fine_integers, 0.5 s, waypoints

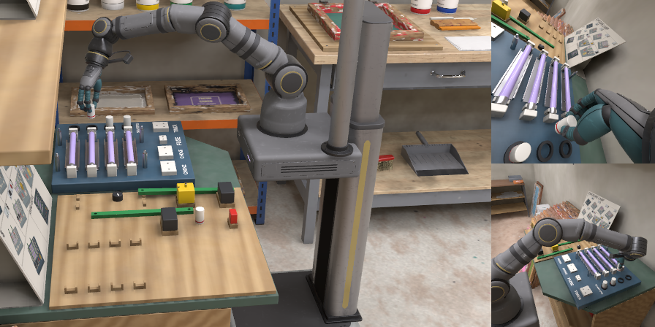R 603 -29 114, 0 0 -100, 57 82 0, 14, tips 13 26 104, 17 53 106, 4 53 104. Base. Camera 571 1953 969, -18 -87 -46, -98 18 5
60334,-2895,11408,-9362,-29982,-41,1426,1266,2596,10370,1741,5273,10563,379,5290,10446,0,0,0

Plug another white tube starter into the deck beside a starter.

60338,-2750,11413,-9363,-29988,-11,21,1443,3713,10046,1681,4327,10257,401,4992,10338,1,-3345,11
